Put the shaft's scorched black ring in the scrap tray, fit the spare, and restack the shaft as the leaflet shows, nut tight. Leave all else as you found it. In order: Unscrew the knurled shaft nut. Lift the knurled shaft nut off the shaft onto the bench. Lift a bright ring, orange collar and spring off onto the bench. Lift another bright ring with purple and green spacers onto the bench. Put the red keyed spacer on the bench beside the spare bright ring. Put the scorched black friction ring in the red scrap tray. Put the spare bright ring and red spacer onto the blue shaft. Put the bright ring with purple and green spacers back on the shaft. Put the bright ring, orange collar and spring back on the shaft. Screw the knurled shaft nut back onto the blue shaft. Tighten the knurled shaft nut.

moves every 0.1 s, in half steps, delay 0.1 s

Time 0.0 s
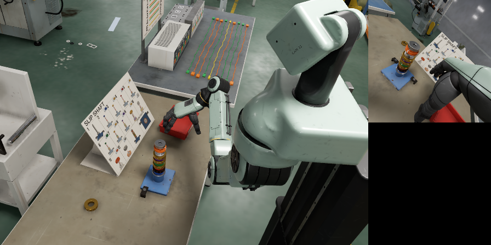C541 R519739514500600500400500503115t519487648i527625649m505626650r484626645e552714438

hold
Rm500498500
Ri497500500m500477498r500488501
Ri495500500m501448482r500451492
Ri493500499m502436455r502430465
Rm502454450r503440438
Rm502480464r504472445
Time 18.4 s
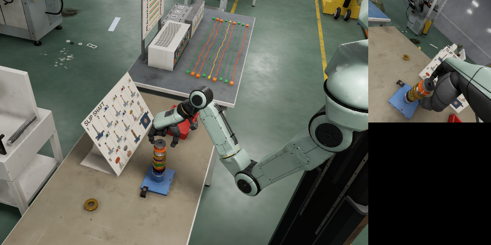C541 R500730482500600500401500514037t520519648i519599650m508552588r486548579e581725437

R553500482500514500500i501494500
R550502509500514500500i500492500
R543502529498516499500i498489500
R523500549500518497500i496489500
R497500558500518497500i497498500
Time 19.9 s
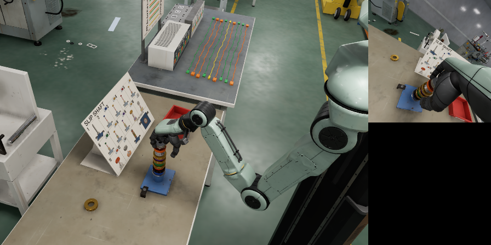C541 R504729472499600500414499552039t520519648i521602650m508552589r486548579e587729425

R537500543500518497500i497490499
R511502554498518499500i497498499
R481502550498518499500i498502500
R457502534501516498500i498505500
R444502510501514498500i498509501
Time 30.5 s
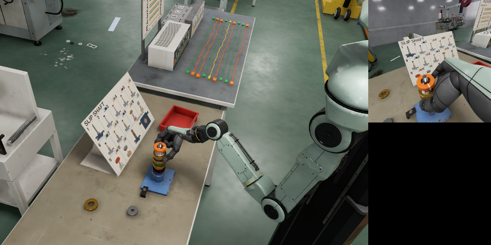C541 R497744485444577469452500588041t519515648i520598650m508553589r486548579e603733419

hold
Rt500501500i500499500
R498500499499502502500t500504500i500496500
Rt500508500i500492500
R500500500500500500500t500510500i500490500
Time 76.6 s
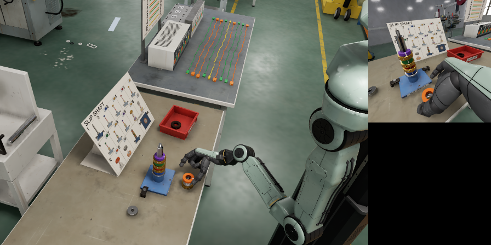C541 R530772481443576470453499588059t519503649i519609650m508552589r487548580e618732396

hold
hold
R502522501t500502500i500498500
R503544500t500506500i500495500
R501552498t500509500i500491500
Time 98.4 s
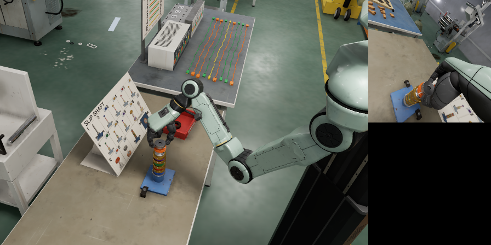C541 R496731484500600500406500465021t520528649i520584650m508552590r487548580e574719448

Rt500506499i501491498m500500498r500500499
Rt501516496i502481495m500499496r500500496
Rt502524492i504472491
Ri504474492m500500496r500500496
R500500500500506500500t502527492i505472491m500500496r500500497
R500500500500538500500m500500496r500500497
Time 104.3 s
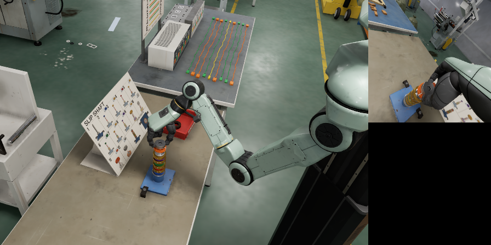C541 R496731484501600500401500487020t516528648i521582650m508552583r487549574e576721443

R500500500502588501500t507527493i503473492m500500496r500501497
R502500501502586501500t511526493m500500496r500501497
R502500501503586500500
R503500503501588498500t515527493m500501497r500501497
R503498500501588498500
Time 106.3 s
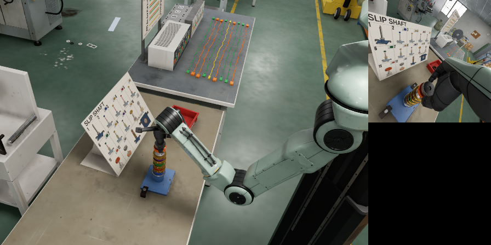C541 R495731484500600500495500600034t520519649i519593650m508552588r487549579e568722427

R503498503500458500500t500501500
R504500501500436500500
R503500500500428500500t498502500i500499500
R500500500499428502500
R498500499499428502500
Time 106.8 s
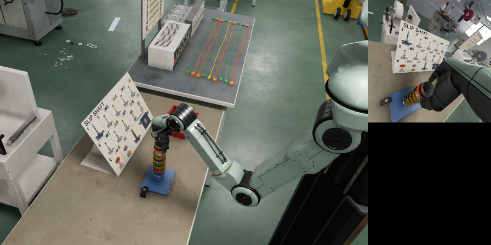C541 R496730484500600500444500583033t520520648i519592650m508553590r487549579e576726429

R501500498499442502500
R502498501500470503500
R500500500
R498500499500498500500
hold
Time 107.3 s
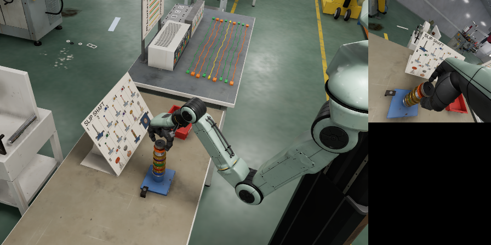C541 R496730484500600500424499565033t519520648i519592650m508553590r487549579e579726431

hold
hold
hold
R501502498
hold
hold
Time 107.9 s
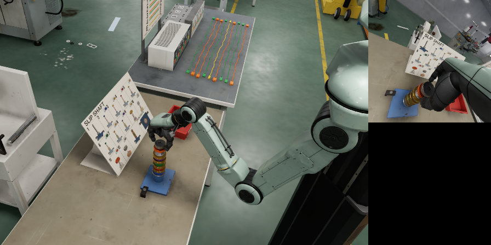C541 R496731484500600500423500564033t519520648i519592650m508553590r487549579e579726431

R502500501
hold
R500500500
Rt500504500i500496500
R500500500500502500500t500508500i500492500
Rt500510500i501490500
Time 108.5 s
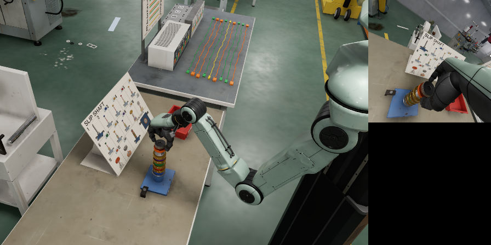C541 R496731484500600500423500564032t519521648i519591650m508553590r487549579e579726431

Rt500510500i501489500
R500500500500498500500t500503499i500496499m500500499
Rt501513497i502486497m500499496r500500497
R500500500t502524493i504476493
R500498500500504500500t502526493i504475493m500500496r500500496
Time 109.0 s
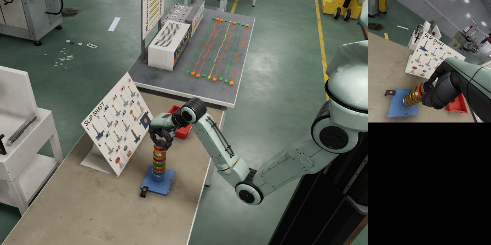C541 R496731484500600500424500564022t520527648i520584650m508552587r487549578e579726431

R498498499500528500500t502528492i505473492m500500496r500500497
R498498499500554500500i504473492m500500496r500500497
R500498500500568500500m500500496r500500497
R500498500501572498500t508527493m500500496r500501497
R501498498500572497500
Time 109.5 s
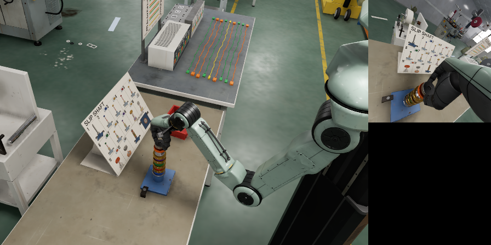C541 R496731484499600500456500590019t511529647i521582650m508552581r487549573e574725428

R503498500500570497500t515527493m500500496r500501497
R504498498501546498500t518526493r500501497
R504498495501520498500t522527493m500501498r500501497
Rt524527493m500502498
R505498497498504499500t525527493r500501499
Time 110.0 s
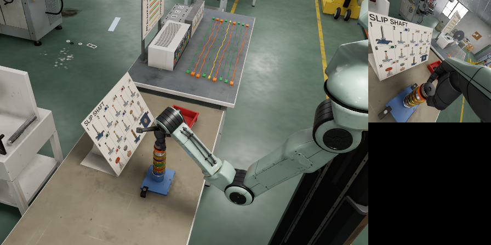C541 R496731485499600501494499600017t506531647i523581650m508553577r487551568e568723427

Rt526527493i501476492
Rt518523495i501480494
R503498497t508508499i499493498
R503498497498506499500t499500500i499500500r500499500
Rt500499500i499501500
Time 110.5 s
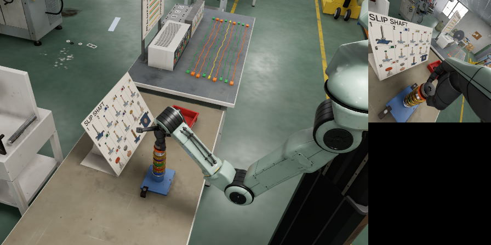C541 R496731484499600500494500600019t505530647i523583650m508555575r487552568e568722427

hold
Rt501499500i500500499
R504496498t501497500i500501500
R504472501500498500500t504492501i499505500m500499504r500499503
R505446510500494500500t508490501i498510500m500498508r500499506
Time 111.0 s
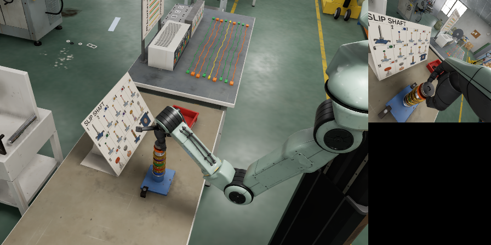C541 R496728484500600500495500600025t507526647i523587650m508554576r487550568e567722428

R517446536500484500500t510489502i497513500m500498509r500498508
R533462566498472499500t508490501i498512500m500499509r500499507
R541472581498466499500t506489501i499511500r500499505
R543476585500466500500t503489500i499510500m499500504r500500503
R543478585502464501500t502492500i500506500r500500502
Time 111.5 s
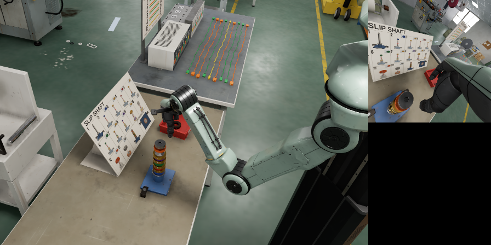C541 R505718501500600499470501595051t518509649i520605650m508552588r487548578e569720439

R541478581502464501500i500502500
R536480568502472501500r500500501
R528484553500478500500
R516490530500488500500
hold
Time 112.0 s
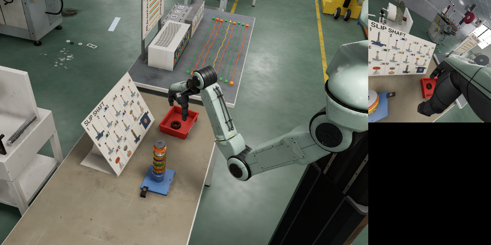C541 R513713518500600499448501585056t519505649i520608650m507552589r487548580e573717451

R500500497502500501500
hold
R500500500
hold
hold
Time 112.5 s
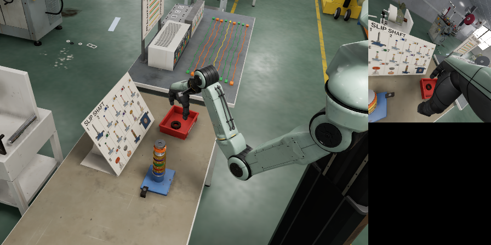C541 R513713518500600500448500585056t519505649i520608650m507552589r487548580e574717450

hold
hold
hold
hold
hold
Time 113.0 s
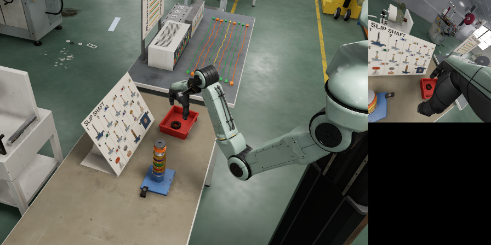C541 R513713518500600500448500585056t519505649i520608650m507552589r487548580e574717450

hold
hold
hold
hold
hold
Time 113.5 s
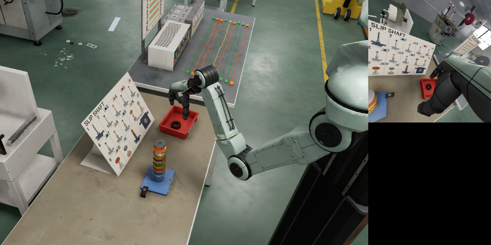C541 R513713518500600500448500585056t519505649i520608650m507552589r487548580e574717450

done
